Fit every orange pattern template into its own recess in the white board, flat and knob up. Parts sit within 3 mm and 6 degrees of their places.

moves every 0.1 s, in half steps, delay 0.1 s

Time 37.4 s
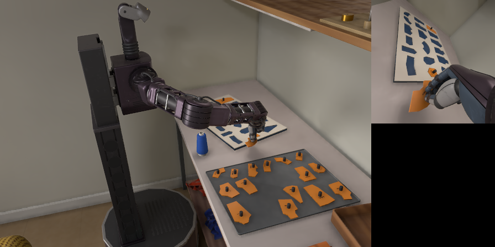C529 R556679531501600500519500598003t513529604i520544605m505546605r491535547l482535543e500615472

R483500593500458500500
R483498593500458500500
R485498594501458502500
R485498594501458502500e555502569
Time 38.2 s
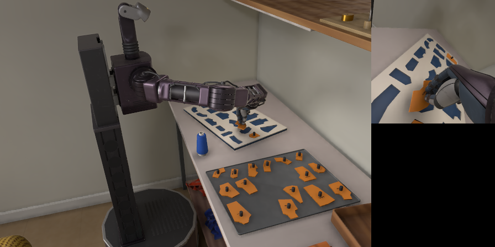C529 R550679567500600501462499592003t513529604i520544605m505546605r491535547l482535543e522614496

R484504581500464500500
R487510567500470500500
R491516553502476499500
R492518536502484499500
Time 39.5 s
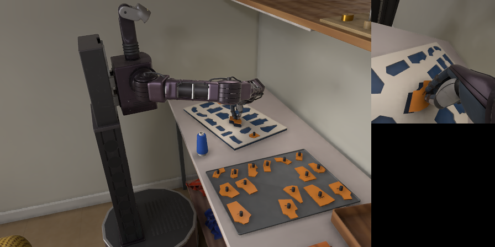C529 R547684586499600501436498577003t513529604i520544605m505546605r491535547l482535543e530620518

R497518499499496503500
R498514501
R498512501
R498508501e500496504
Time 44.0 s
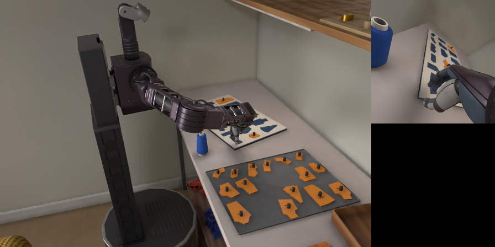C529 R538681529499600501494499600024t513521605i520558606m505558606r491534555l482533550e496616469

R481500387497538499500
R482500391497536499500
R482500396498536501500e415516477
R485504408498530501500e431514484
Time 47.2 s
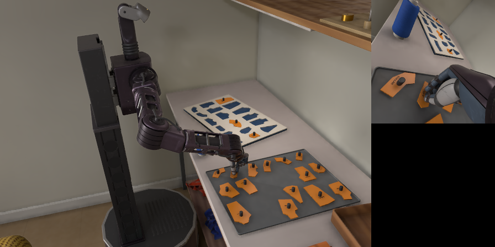C529 R532689491500600500537500593005t513529605i520546606m506547606r491534555l482533550e466621457

R500498500t501512496i499495498m499494497r500500497
R501488502i499494498m500494498l501500498
R499478503t500510497i499493498r500500498l500500498
R499462510500498500500
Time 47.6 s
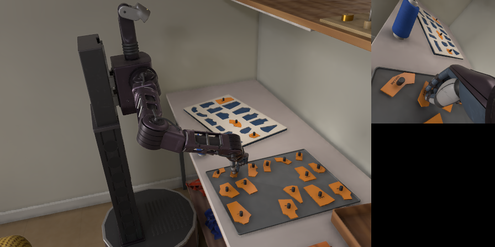C529 R533688491500600500537500593003t513531604i520546606m505546606r492534552l483533547e466621457

R497452518500496500500r500500498l500500498
R498454539500490500500
R496468561500486500500
R496484588500480500500i499495498r500500498l500501498
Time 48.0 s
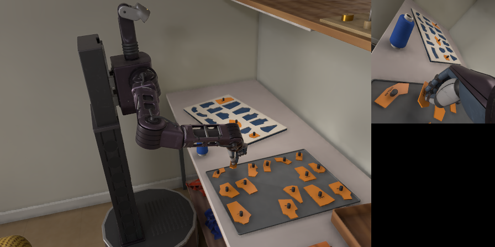C529 R532680496500600499533501594003t513530605i520545606m505546606r492534550l482533545e465620457

R495494605502476499500
R494498615502472499500
R492500620501470502500t501510497r500501498l500501499
R492498620500470500500
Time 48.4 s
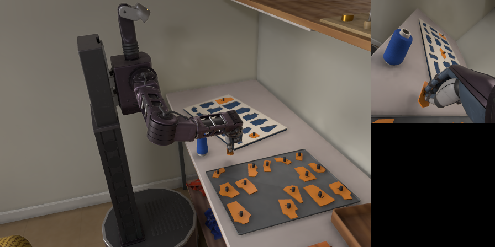C529 R531679516501600500517500599003t512530605i521545606m505546606r492534549l482534544e473619459

R492500620500470500500
R492500620502472499500e593488543
R492500620503472501500e597486553
R492498620502472499500r500501500e597486565
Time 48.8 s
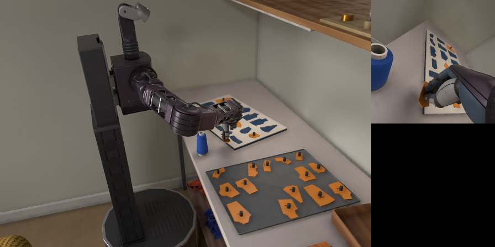C529 R530679540500600500497500600003t513530605i521545606m505546606r492535547l482535543e491617466

R493498617502472499500e591488575
R492502611502472499500e587490583
R494504603500474500500
R493510587500480500500
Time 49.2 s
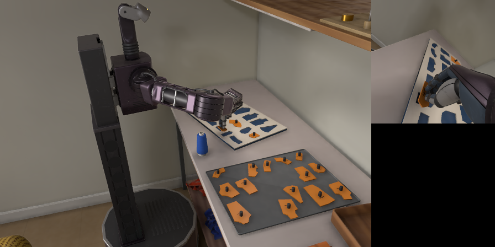C529 R528679562500600500478500597003t513530605i521545606m505546606r492535547l482535543e510614480

R493516568502484499500
R495518545502490499500
R498516527502494499500
R499510513
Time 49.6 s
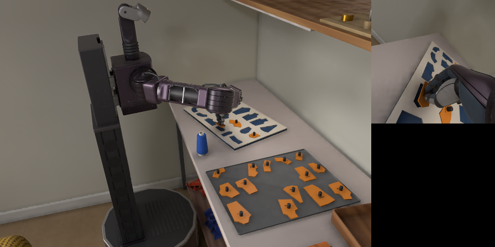C529 R528682575500600500468500595003t513530605i521545606m505546606r492536547l482535543e520615493

R498504504
R498500501500500500500
hold
hold
R497508499
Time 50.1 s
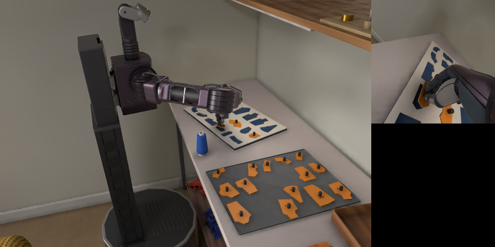C529 R528683575500600501467499595003t513530605i521545606m505546606r492536547l482535543e521616495

R497516499503500501500
R497520499
R498518501
R498514501
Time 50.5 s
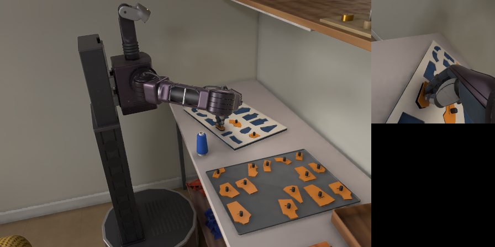C529 R527686575500600502467498595003t513530605i521545606m505546606r492536547l482535543e521618494

R498510501
R498506501
hold
hold
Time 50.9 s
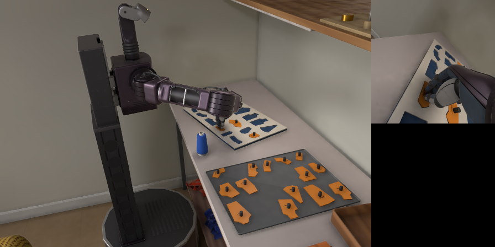C529 R527688575500600502467498595003t513530605i521545606m505546606r492536547l482535543e521619495

hold
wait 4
Rt501505498i499497499m500497498
Rt501500500i500499500m500499500
Rt500498500i500502500m500502500
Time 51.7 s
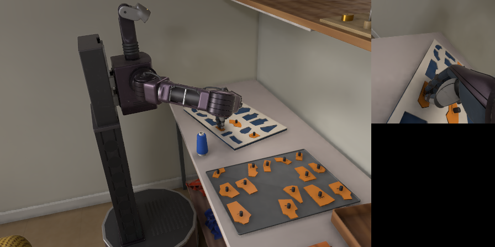C529 R527688575500600502467498595004t513530605i521545606m505546606r492536547l482535543e521619495

Rt500496500i500504500m500505500
Rt500490500i501512500m500512500r500500501l500500501
Ri499513499m500512499r500499504l500499503
Rt500495500i499509500m500507500r500499503
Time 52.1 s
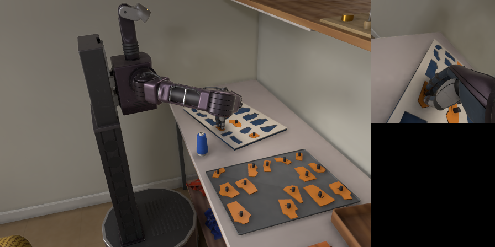C529 R527688575500600502467498595021t513521605i521555606m505556606r492535549l482535544e521619495

Ri499503500r500499505l501498504
Rt500501500m500499500r500499504l500500503
Rr500499504
R497498499r500500502l500500501
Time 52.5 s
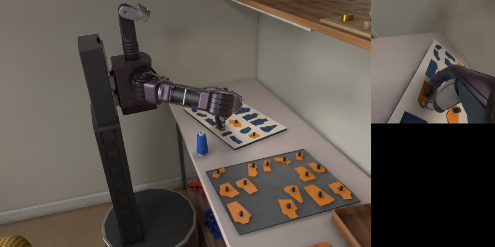C529 R527688575500600502467498595025t513520605i520558606m505558606r492534553l482533548e521619495

Rr500500501l501499502
R498498501r500500501
Rl500500501
R499494503
R498490501
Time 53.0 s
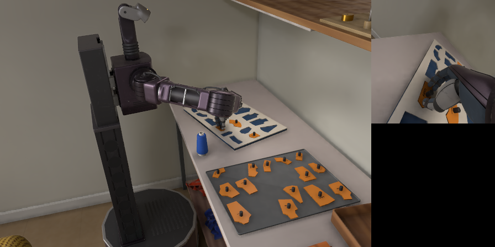C529 R527688575500600502467498595024t513521605i520558606m505558605r492534555l482533550e521619495

R499478498
R502464492500502500500
R510462478500506500500e486478473
R520474460500510500500e475486464
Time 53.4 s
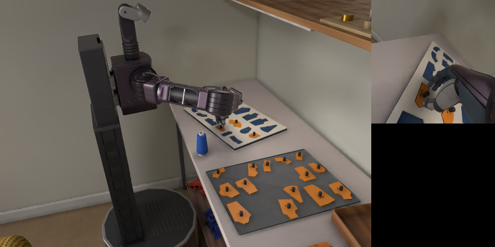C529 R528683574500600502468498595024t513521605i520558606m505558605r492534556l482533550e520617493

R531490436500514500500e468496452
R543498417500516500500e454504441
R548500404497520499500e449506440
R548500399497520499500e450506446
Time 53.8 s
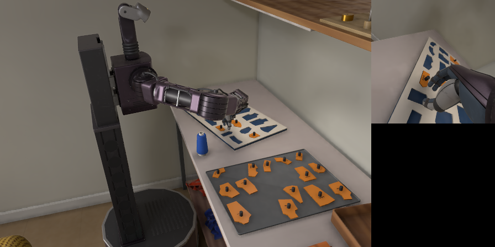C529 R535681560500600503478497597024t513521605i520558606m505558605r492534556l482533550e514616484

R550500396497522499500e452504452
R551498397498522501500e457502461
R552498399498522501500e464500468
R551500397498522501500e471498476
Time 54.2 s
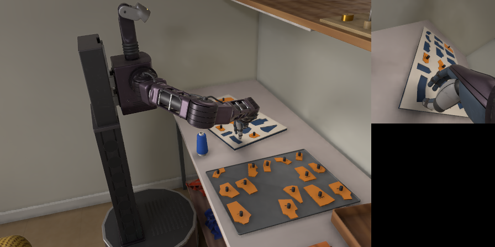C529 R545681540500600502492498600024t513521605i520558606m505558605r492534556l482533550e504617475

R551500397497522499500e475502483
R553500396497522499500e480504487
R551500400497520499500e491504494
R547500405497520499500
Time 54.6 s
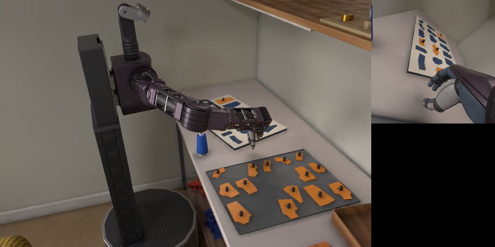C529 R556681519500600501507499600024t513521605i520558606m505558605r492534556l482533550e499617471

R541502418497518499500
R534506434499514498500
R524508455500510500500
R514508470
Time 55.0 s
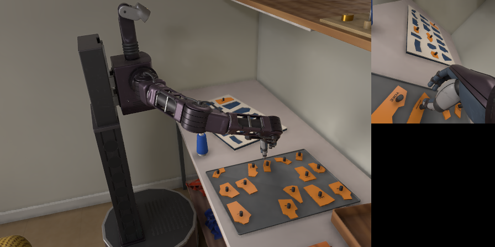C529 R563682504500600501518499598024t513521605i520558606m505558605r492534556l482533550e499618471

R508504486497504499500
hold
R500498500
R498498501500500500500
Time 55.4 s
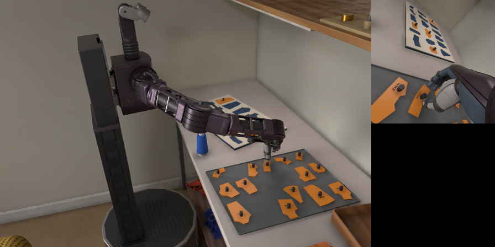C529 R565683501500600500521500598024t513521605i520558606m505558605r492534556l482533550e500619472

hold
R499502503
R499514503
R498528501
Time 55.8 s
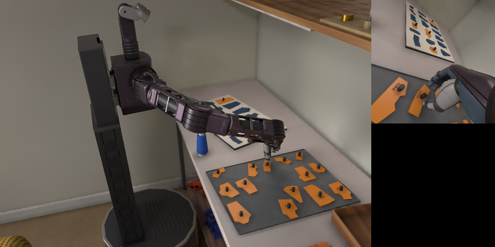C529 R565683501500600500521500598024t513521605i520558606m505558605r492534556l482533550e500619472

R498530501
R498524501t500506500i500494500m500495500
R499514503
R498508501t500506500i500494500m500495500
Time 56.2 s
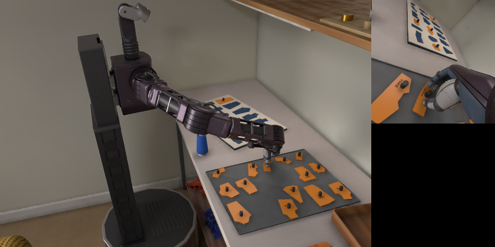C529 R565689501500600500521500598020t513523605i520555606m505555605r492534556l482533550e502621473

R498504501t500506500i500494500m500494500
Rt500505500i500494500m500495500
Rt500506500i500494500m500494500
Rt500506500i499493500m500494500
